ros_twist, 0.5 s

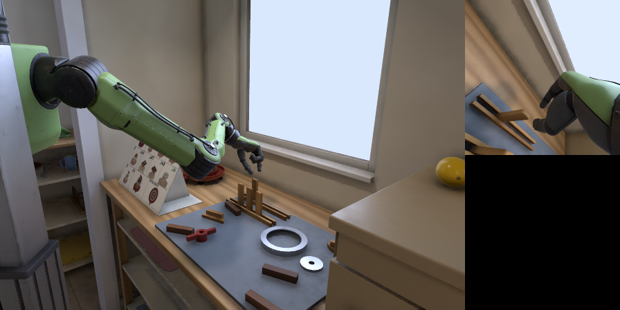R 440 -598 149, -35 -33 -88, 60 -80 6, 13, tips 15 27 124, 16 67 125, 7 44 74, -10 40 66. Camera -648 -512 529, 96 0 -28, 0 -100 0

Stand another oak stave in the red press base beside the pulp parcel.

twist: {linear: {x: 0.002, y: 0.001, z: -0.068}, angular: {x: 0.06, y: -0.04, z: 0.02}}
gripper: {position: 0.008}
thumb: {thumb_x: 0.000, thumb_y: 0.007, thumb_z: -0.001}
index: {index_x: 0.000, index_y: -0.007, index_z: 0.000}
middle: {middle_x: 0.000, middle_y: 0.000, middle_z: 0.000}
ring: {ring_x: 0.000, ring_y: 0.000, ring_z: 0.000}
